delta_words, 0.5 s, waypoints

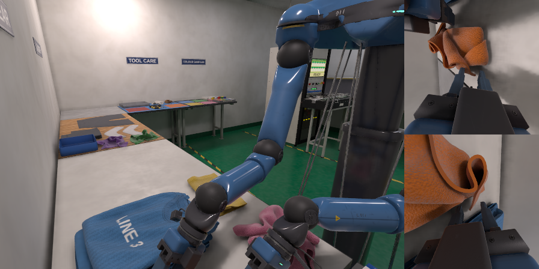R -99 454 331, -53 74 -41, -59 -67 -45, 42. L 81 460 314, -64 67 -37, 58 74 34, 33. Base. Camera 1278, 0 29 96, 100 1 0

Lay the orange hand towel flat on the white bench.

R left 11 down 9 near 19 close 3 L left 17 down 9 near 9 tipaway 0 close 3 B500499500
